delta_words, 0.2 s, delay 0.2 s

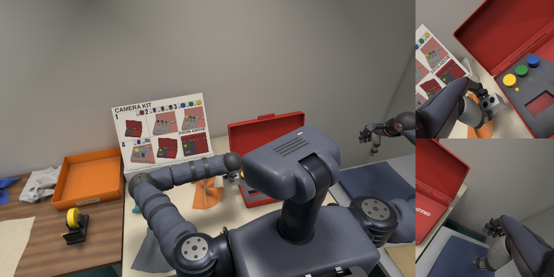R 588 753 793, 0 100 0, -3 0 100, 60, tips 15 10 124, 21 84 125, 4 84 125, -13 85 122, -27 86 109. L 38 863 762, 0 100 0, 14 0 -99, 23, tips 15 -26 124, 24 -64 125, 7 -64 126, -10 -42 56, -22 -42 51. Base. Camera 977, -4 64 76, 100 7 0

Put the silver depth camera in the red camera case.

R right 0 tipaway 0 open 1t500500500i500500500m500500500r500500500l500500500 L right 82 up 1 near 14 ccw 4 close 15t502480494i499510497m499511496r500500501l500500500 B500500500
